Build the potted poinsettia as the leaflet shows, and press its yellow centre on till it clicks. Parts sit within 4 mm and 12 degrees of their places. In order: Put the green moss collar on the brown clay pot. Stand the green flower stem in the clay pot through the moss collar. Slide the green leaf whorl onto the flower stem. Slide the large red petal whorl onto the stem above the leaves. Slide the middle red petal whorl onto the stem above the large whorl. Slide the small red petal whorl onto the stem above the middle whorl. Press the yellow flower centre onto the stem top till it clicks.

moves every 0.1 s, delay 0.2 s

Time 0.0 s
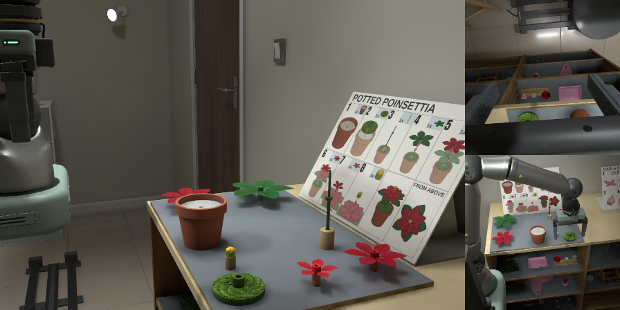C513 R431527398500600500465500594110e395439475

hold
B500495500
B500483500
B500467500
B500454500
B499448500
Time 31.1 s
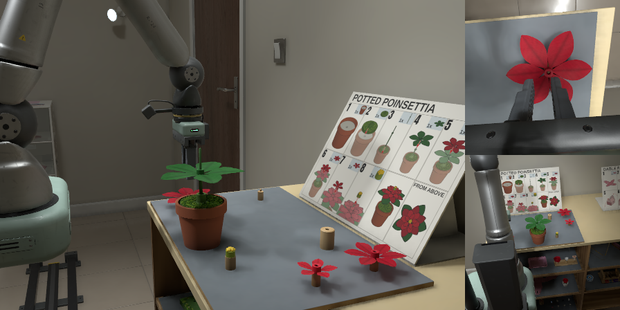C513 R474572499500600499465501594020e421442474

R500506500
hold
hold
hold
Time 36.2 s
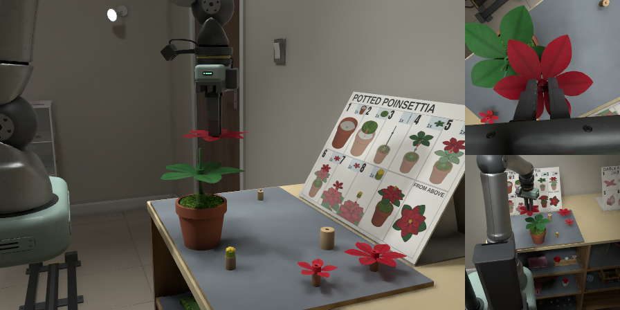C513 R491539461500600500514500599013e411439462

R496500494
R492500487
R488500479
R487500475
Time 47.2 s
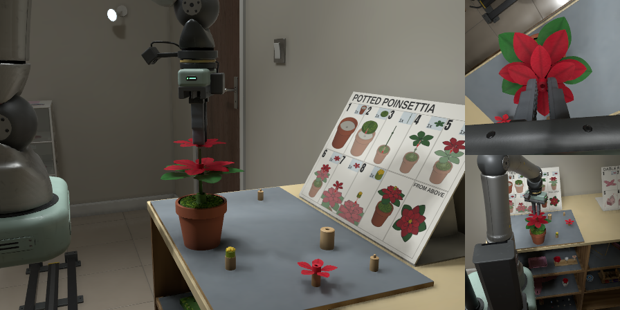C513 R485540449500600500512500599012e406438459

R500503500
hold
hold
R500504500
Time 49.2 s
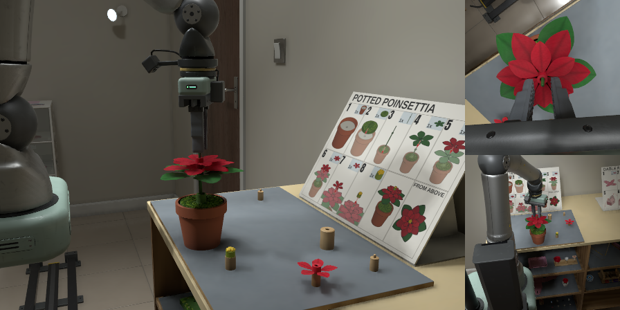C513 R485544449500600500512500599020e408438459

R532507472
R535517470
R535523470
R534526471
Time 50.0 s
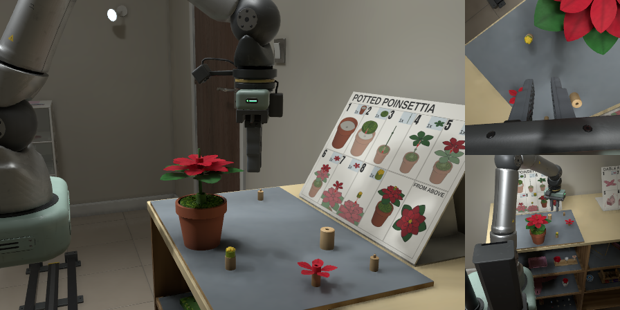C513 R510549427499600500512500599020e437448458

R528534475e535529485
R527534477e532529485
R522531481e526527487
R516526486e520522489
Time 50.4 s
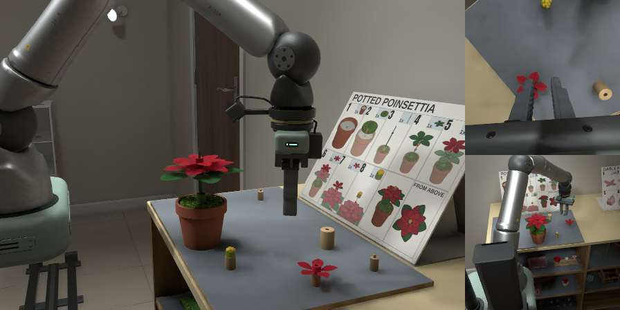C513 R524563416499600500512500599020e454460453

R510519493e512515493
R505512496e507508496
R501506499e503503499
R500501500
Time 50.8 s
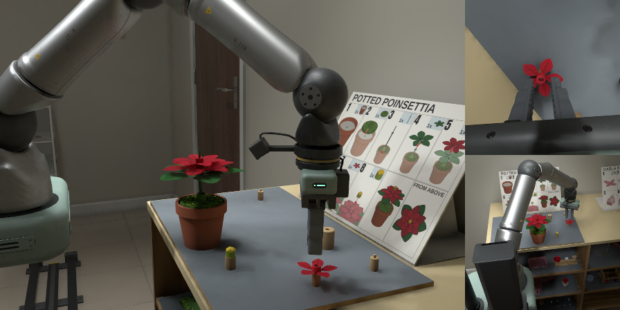C513 R531575409500600500512500599020e464470448

hold
hold
R501505500
R501511499
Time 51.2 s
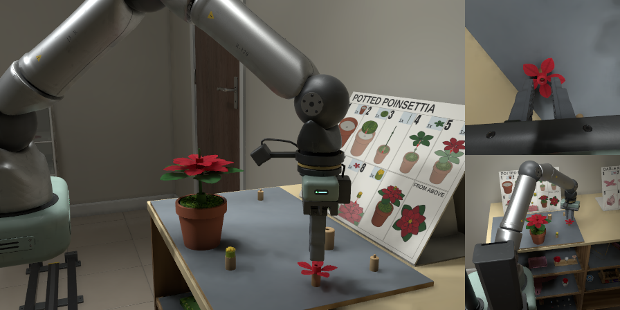C513 R532577409500600500512500599020e465471447

R500512499
R500509500
R500505501
hold
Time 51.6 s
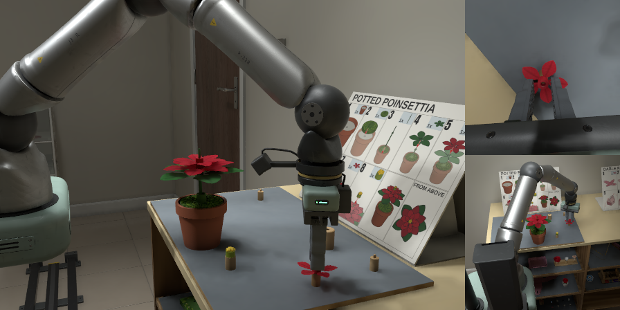C513 R532580409500600500512501599020e466473447

R500500500
R500500500501500500497
hold
R500500500500500500497
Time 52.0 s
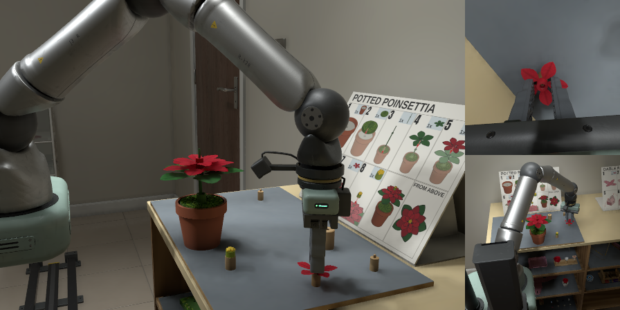C513 R532581409500600500512500599020e466473447

hold
R500500500500500500497
hold
hold
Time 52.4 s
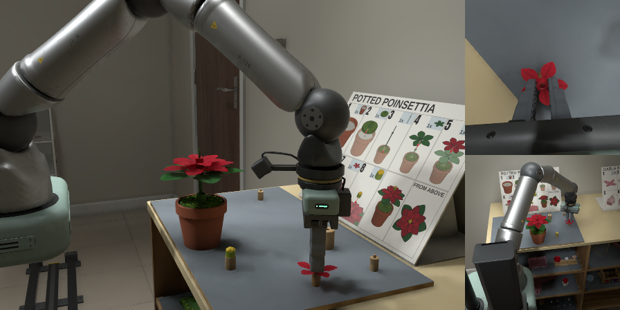C513 R532581409500600500512500599014e466473447

hold
R500493500
R500485500500500500496
R498472501500498500509
R495462504500497500500
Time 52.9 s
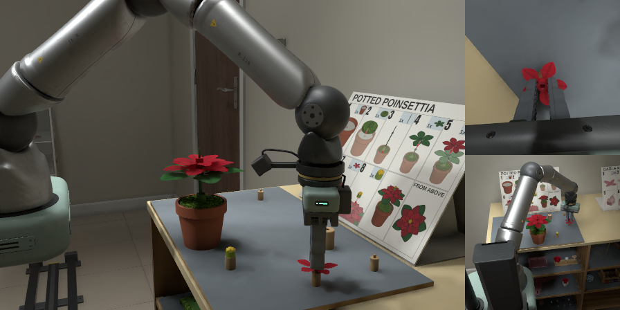C513 R532579409500600500512500599012e466473447

R488457509500495500500
R481458515500493500500
R474462520500492500500
R470467523500491501500
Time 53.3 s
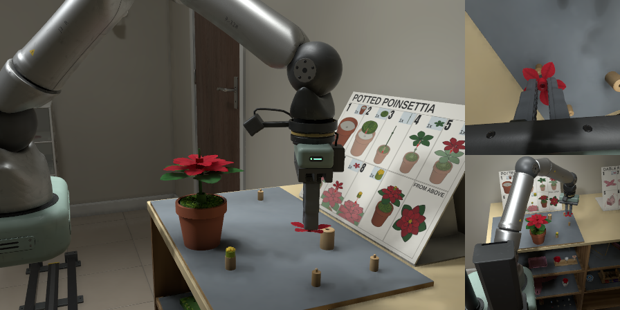C513 R528563412500600500506500600012e459464449

R467471526500490501500
R465475528500490501500
R464478529500491500500
R464480529500491500500
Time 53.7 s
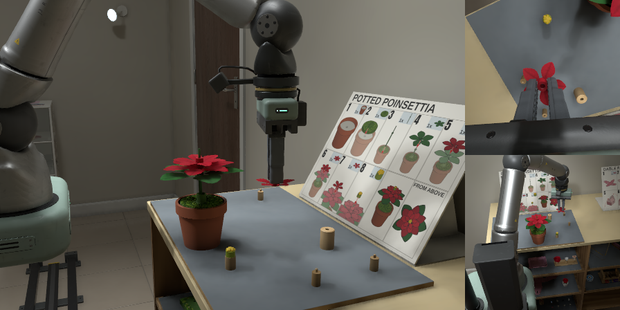C513 R515549422501600500491500600012e443451454

R463482529500492501500
R464486528500493501500
R469490525
R474494520500498501500
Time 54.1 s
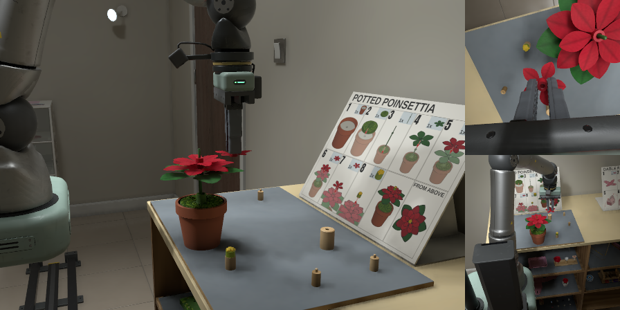C513 R498540435501600500479500598012e423442458

R483498514
R490501508
R496501503501500500500
R499500501
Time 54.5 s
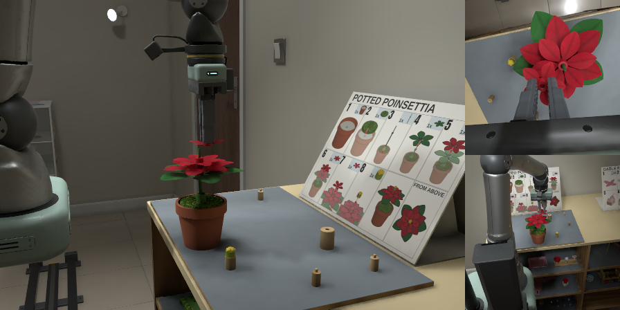C513 R488538442500600499476501597012e410438458

hold
hold
R497501506
R494501512
R493501514
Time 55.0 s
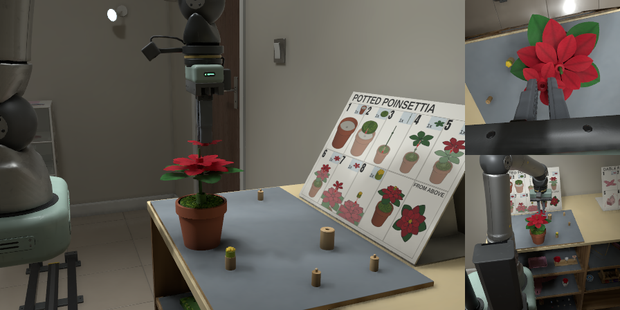C513 R488538443500600500476500597012e409438458

R494502513
R496504508
R499504502
R501504500
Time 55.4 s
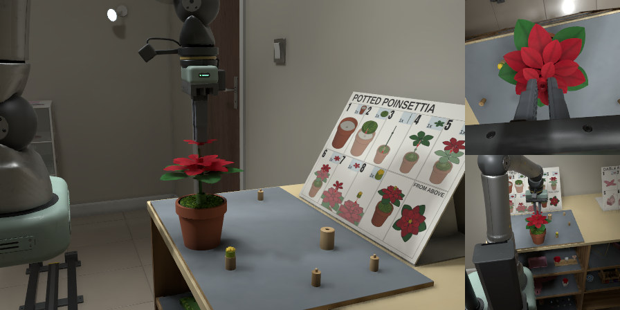C513 R485539448500600500476500597012e406437459

R500504500
R500505500
R500505500
R500503500
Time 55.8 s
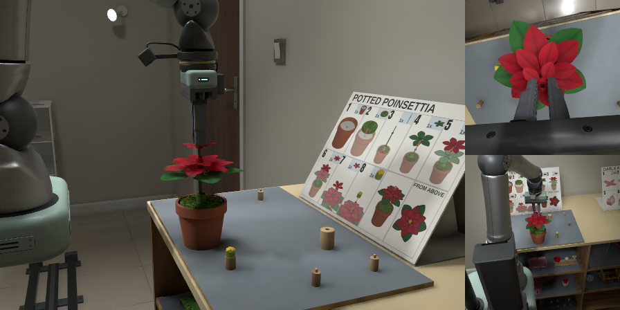C513 R485541449500600500476500597012e406438459

hold
hold
R500504500
R501507500
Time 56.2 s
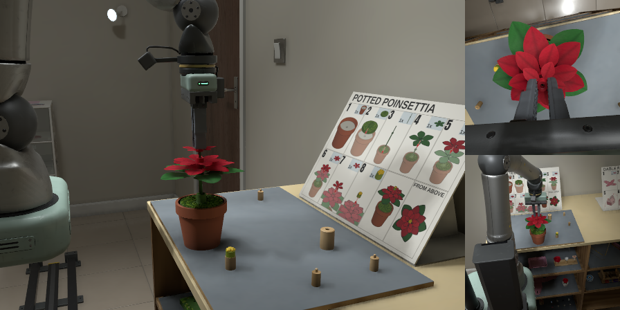C513 R485542449500600500476500597012e407438459

R501507500
R500506500500500500510
R500503500500500500508
hold
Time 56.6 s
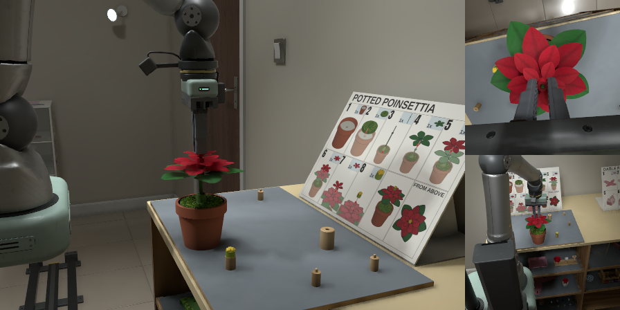C513 R485545449500600500476500597012e409438459

hold
hold
hold
R500494500500499500505
R501487498500498499500
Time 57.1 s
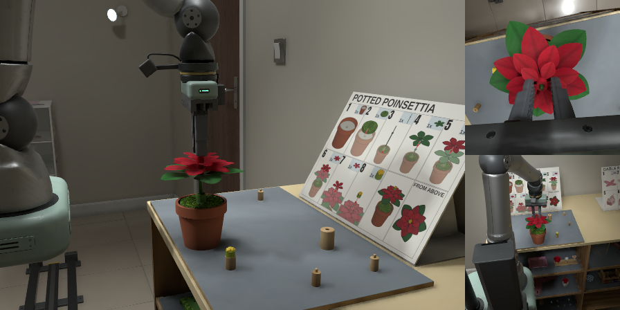C513 R485545449500600500476500597020e409438459

R505483492501495499500
R510484484501490499500
R514492477502486498500
R516501474502484497500
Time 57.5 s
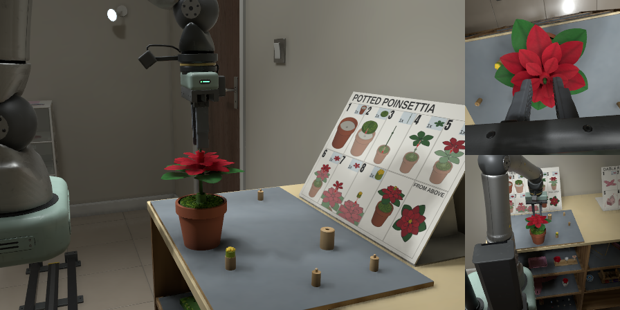C513 R485542448501600500473500596025e407438459

R516507475502484498500
R515510478502483498500
R513513480502483497500
R511515481502483497500
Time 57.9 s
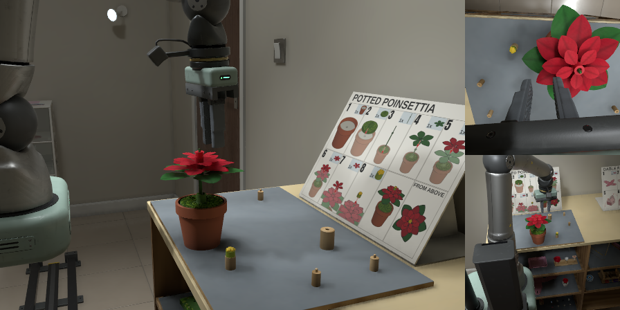C513 R492539438503600504453498588025e414439457

R510517483502483497500
R510519485502483497500
R509520487502484497500
R508522488503484497500
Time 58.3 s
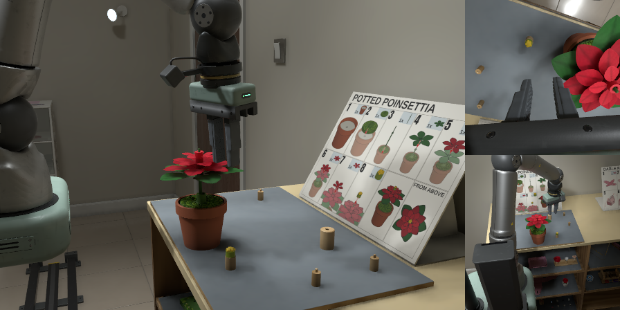C513 R497545430505599509432497573025e423442454

R507525490503483497500
R505528492502483497500
R502531496502483497500
R498534499502484498500
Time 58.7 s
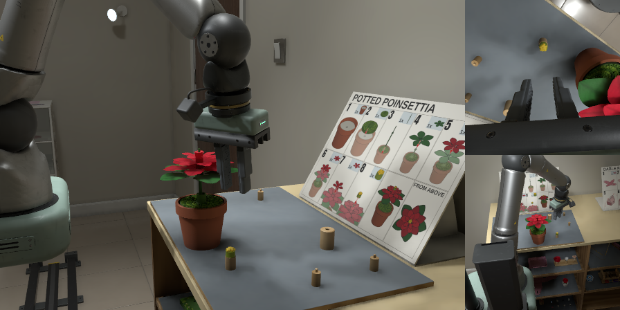C513 R502556423507599515414498551025e432446449

R493533501501488498500
R490529502501493499500e510508494
R492520501e508506497
R497513501500499500500e505504498
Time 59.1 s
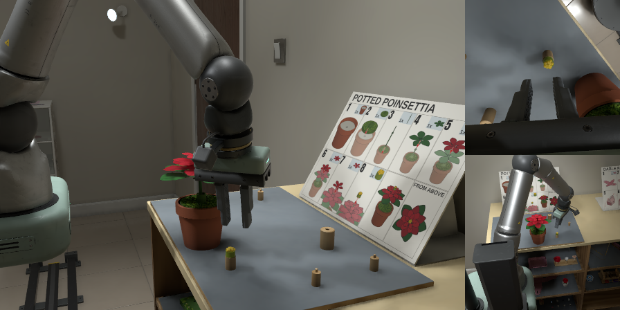C513 R501571423506598519405500530025e440451443

R499506500e503501499
hold
hold
hold
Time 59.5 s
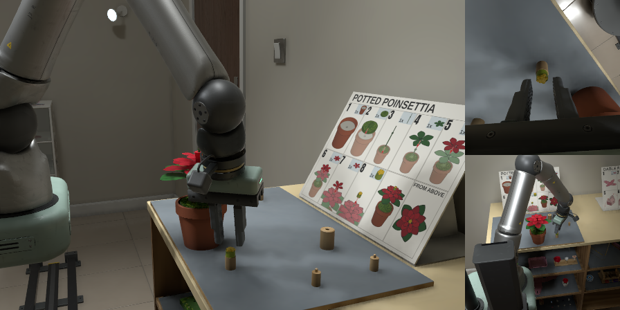C513 R499577423506598520404500527025e442453442

R500504500
R500508500
R500510500
R500511501
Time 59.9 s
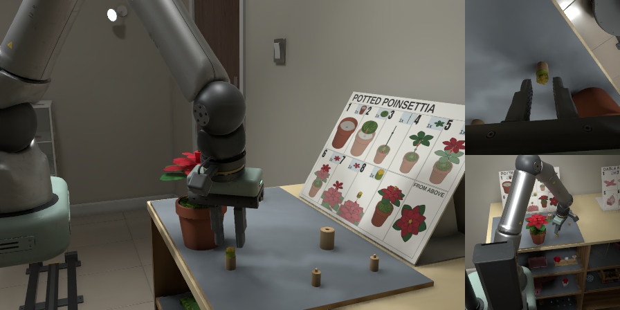C513 R499578423505598520404500527025e443453442

R500510501
R500507500
hold
hold
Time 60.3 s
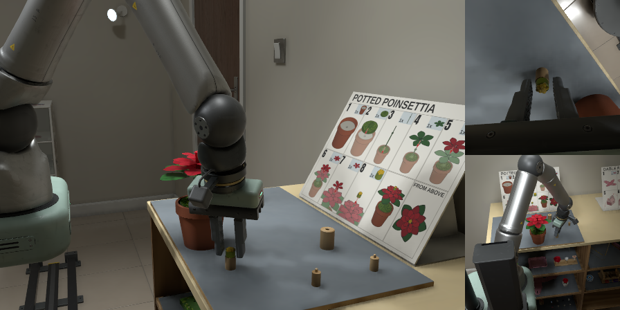C513 R499583423505598520404500527025e445455440

R500500500500500500475
hold
hold
hold
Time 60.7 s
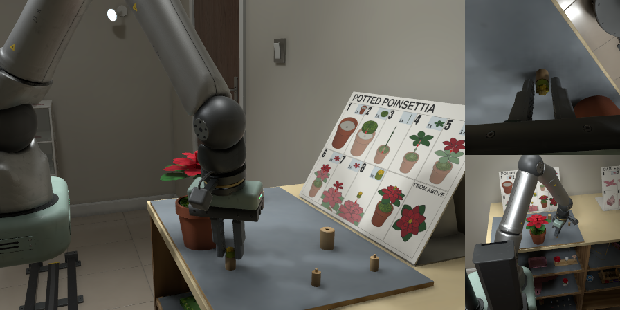C513 R499583423505598520404500527015e446455440

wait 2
R500493500
R500484500
R500471500
R500459500
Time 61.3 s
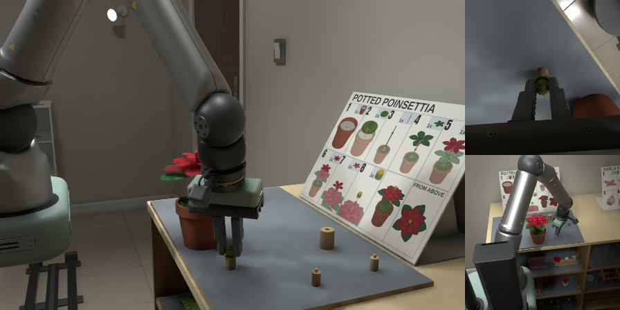C513 R499581423505598520404500527015e445455440

R499452501
R499449502
R499449504
R498449506
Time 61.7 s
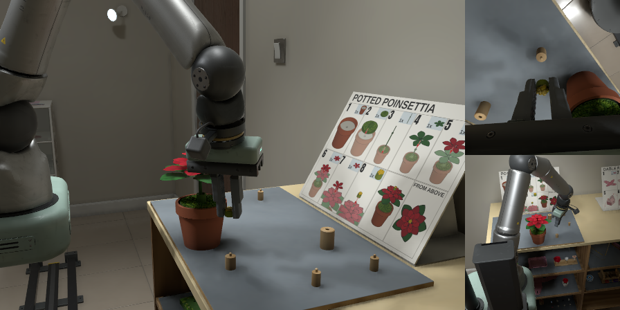C513 R498562423506598520404500527015e436448445

R497449508
R495450510
R494451514
R492454519
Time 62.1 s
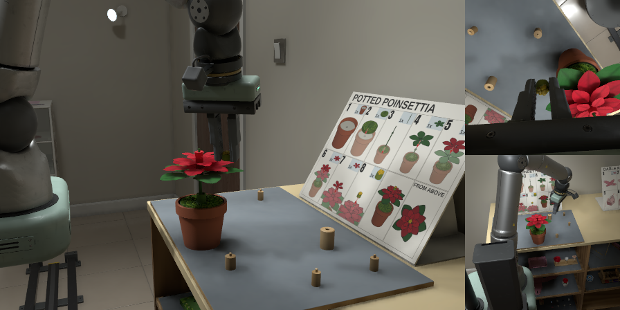C513 R497540426506598520404500527015e423442449

R489461525
R487470530
R487487533
R487506532
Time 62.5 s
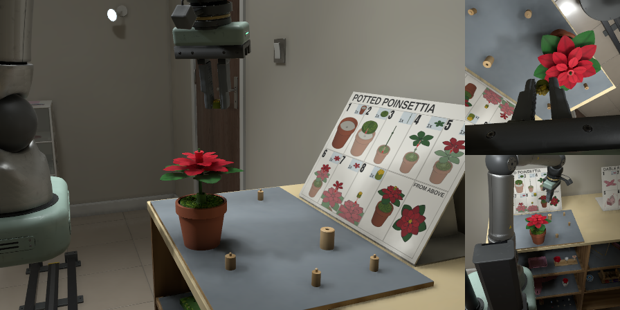C513 R494522434506598520404500528015e410438454

R488525528
R490537523
R494539514
R497534507
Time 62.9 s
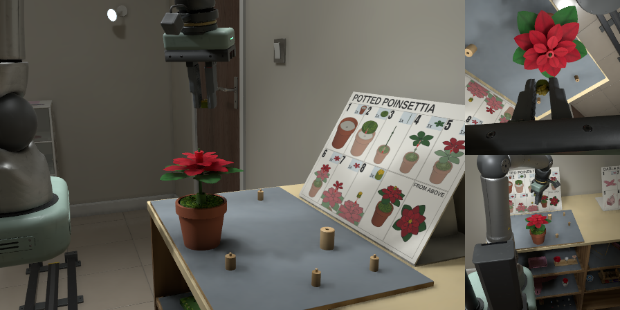C513 R487526449505598520404500527015e402437457

R499524503
R500514501
hold
hold
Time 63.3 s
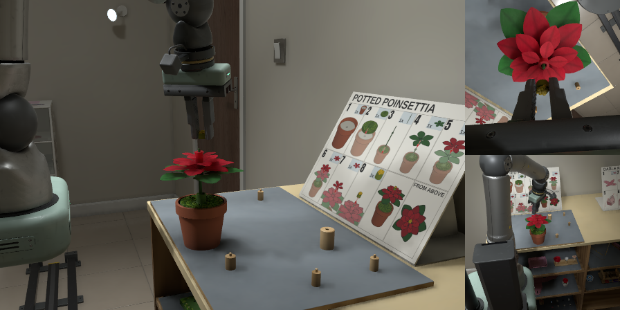C513 R486539452505598520404500527015e405437457

R500500499
hold
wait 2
R498500498
R496500495
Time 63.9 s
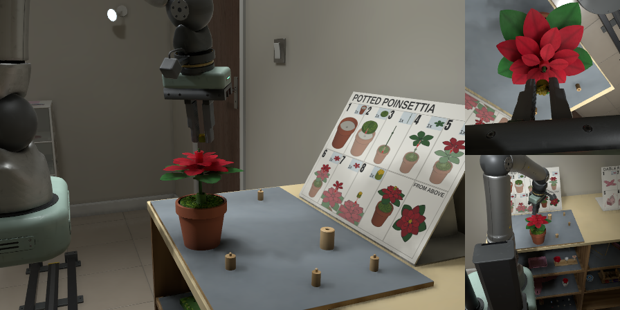C513 R486540451505598520404500527015e406438457

R496501494
R497503495
R498504497
R499504499
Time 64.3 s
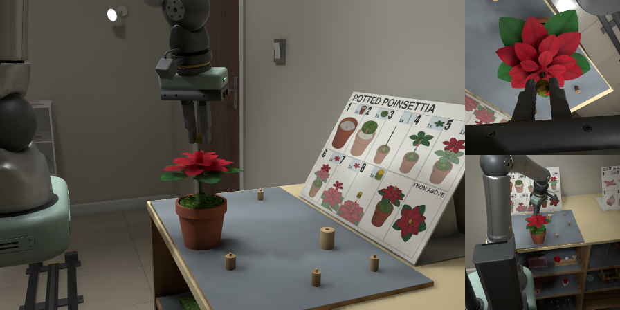C513 R485540450505598520404500527015e405437456

R500504500
R500504500
R500503500
R500503500
